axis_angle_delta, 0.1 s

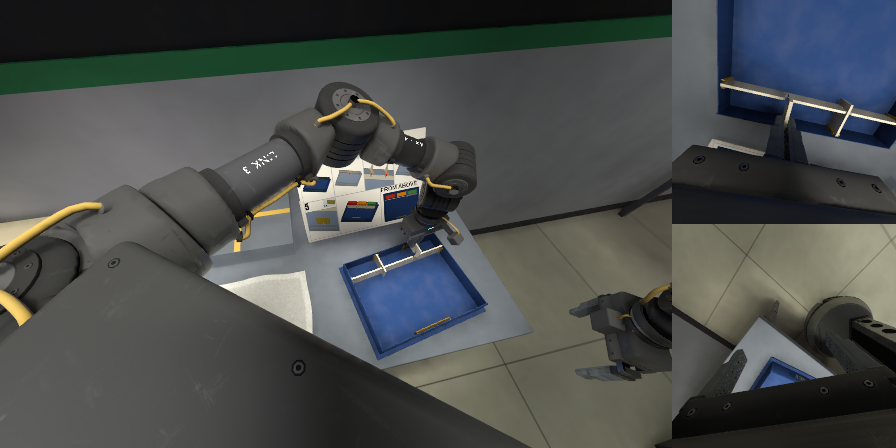R 401 -375 166, 0 0 -100, -100 0 0, 110. L 540 -23 90, 1 0 -100, -72 69 0, 3. Base. Head 25 54. Camera 117 31 682, 53 25 -81, 42 -91 0

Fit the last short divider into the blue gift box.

right position: 0.0 -0.1 0.0
left position: 0.0 0.0 -0.1; rotation: 0.46 0.85 0.27 0.2; gripper: 0.0
base: 0.0 0.0 0.0
